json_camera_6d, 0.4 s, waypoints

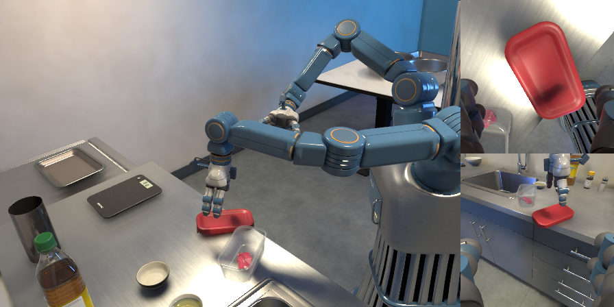R 160 -71 1351, -36 68 -64, -91 -11 40, 110, tips 0 -67 116, 15 66 117, -15 66 117. L -32 125 1141, -5 90 44, 27 -42 87, 114, tips 0 69 116, 15 -68 117, -15 -68 118. Camera 751, -10 -88 -47
{"right": {"position": [0.160, -0.071, 1.351], "rotation": [-0.203, -0.722, -0.661, -0.912, -0.107, 0.397], "gripper": 0.110, "thumb": [0.000, -0.067, 0.116], "index": [0.015, 0.066, 0.117], "middle": [-0.015, 0.066, 0.117]}, "left": {"position": [-0.032, 0.125, 1.141], "rotation": [-0.963, -0.159, 0.218, 0.265, -0.415, 0.870], "gripper": 0.114, "thumb": [0.000, 0.069, 0.116], "index": [0.015, -0.068, 0.117], "middle": [-0.015, -0.068, 0.118]}}

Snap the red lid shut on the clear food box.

{"right": {"position": [0.160, -0.071, 1.351], "rotation": [-0.203, -0.722, -0.661, -0.912, -0.107, 0.397], "gripper": 0.110, "thumb": [0.000, -0.067, 0.116], "index": [0.015, 0.065, 0.117], "middle": [-0.015, 0.066, 0.117]}, "left": {"position": [-0.041, 0.120, 1.156], "rotation": [-0.993, 0.022, -0.118, -0.117, -0.414, 0.903], "gripper": 0.114, "thumb": [0.000, 0.068, 0.116], "index": [0.015, -0.068, 0.117], "middle": [-0.015, -0.068, 0.118]}}
